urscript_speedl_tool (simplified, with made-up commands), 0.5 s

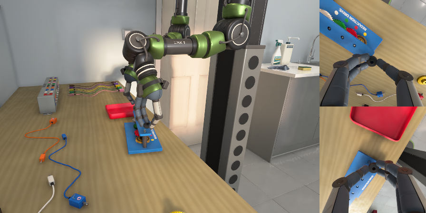R -97 263 819, 4 100 4, 64 -5 77, 15, tips 0 -16 145, 12 16 146, -12 16 147. L -32 264 589, -4 100 4, 69 6 -73, 15, tips 0 17 145, 12 -16 146, -12 -16 147. Base. Camera 374, 1 33 94, 100 -2 0

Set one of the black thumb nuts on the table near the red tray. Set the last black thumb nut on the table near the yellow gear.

right: speedl(in_tool([0.201, 0.111, 0.006, 0.00, -0.04, 0.73]), a=5)
right: rq_move(254)
right: set_thumb([0.000, 0.006, -0.004])
right: set_index([0.000, -0.004, -0.002])
right: set_middle([0.000, -0.004, -0.003])
left: speedl(in_tool([-0.011, 0.169, -0.012, -0.01, 0.05, 0.92]), a=5)
left: rq_move(255)
left: set_thumb([0.000, -0.006, -0.003])
left: set_index([0.000, 0.005, -0.002])
left: set_middle([0.000, 0.005, -0.004])
set_base([0.000, 0.000, 0.000])
